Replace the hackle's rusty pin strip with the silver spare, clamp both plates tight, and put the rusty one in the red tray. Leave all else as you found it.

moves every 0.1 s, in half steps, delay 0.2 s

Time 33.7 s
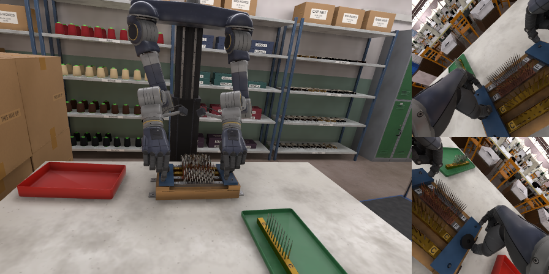C519 R472586405500600501535501406033t510511624i515575626m506543574r490540566l478539559e456552504 L522585413500600500494500600033t520489625i515425626m506457574r490460566l479461560e546553512

R533498523t510508500 L537498515t490494499
R527498535t513503501 L531500529t489499500
R510500542t514495502 L517502537t490506501
R490502540t510489503 L498504540t492511502
R473502527t505485502 L481502533t496515502
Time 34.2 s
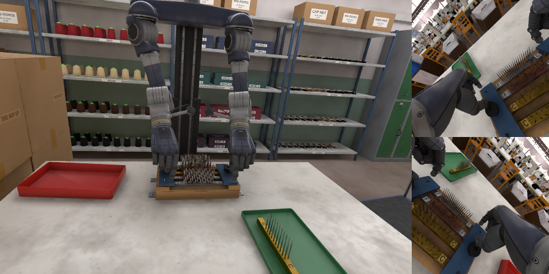C519 R478585407500600500535500406012t514532622i515575626m506543574r490540566l478539559e456552505 L529585414500600499494501600013t516469622i515425626m506457574r490460566l479461560e547554513

R463502513t499485502e494504508 L467502523t500515502
R462502495t495487501 L464502505t504512501
R469502481t493491501 L464502491t508506501
R481502473t491498500 L477500479t510500501
R497500470t490504500 L489498472t509495501
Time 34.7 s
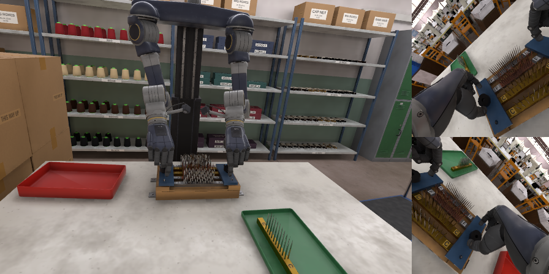C519 R473585412500600500535500406029t525515625i515575626m506543574r490540566l478539559e453553509 L525585419500600500494500600031t506486624i515425626m506457574r490460566l479461560e545555517

R513498474t492508499 L505498472t505492500
R525498483t496511499 L519498477t502490500
R532498497t500512499 L530498489t498491499
R536496509t505512500 L536498501t495493499
R531496523t509510500 L535498515t491495499
